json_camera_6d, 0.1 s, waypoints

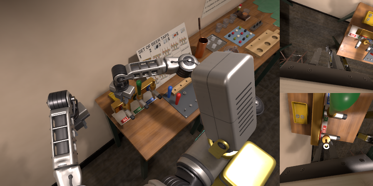R -79 37 971, 3 57 82, 90 35 -27, 17. L -237 143 758, 3 57 82, 72 -59 38, 34. Base. Camera 1052, -3 -57 -82
{"right": {"position": [-0.079, 0.037, 0.971], "rotation": [0.442, -0.746, 0.498, 0.897, 0.351, -0.270], "gripper": 0.017}, "left": {"position": [-0.237, 0.143, 0.758], "rotation": [-0.698, -0.579, 0.422, 0.716, -0.585, 0.381], "gripper": 0.034}, "base": [0.000, 0.000, 0.000]}

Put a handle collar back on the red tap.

{"right": {"position": [-0.079, 0.048, 0.988], "rotation": [0.443, -0.746, 0.498, 0.896, 0.352, -0.270], "gripper": 0.000}, "left": {"position": [-0.237, 0.143, 0.758], "rotation": [-0.702, -0.576, 0.419, 0.711, -0.591, 0.381], "gripper": 0.034}, "base": [0.000, 0.000, 0.000]}
